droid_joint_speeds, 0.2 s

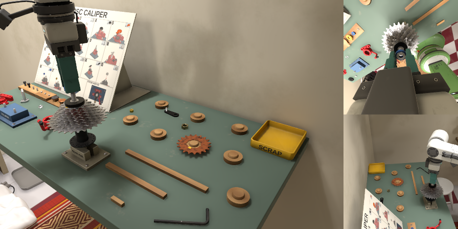R joints -104 69 97 123 -69 -96 -3, 580 206 184, -1 0 -100, -28 -96 0, 26. Torso joints 543. Base. Camera 363 -317 395, 60 63 -48, 71 -70 -2

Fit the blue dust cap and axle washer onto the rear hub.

[-0.01, -0.03, 0.04, -0.02, 0.04, 0.03, 0.02, 1.00, 0.000, 0.000, 0.000, 0.00]
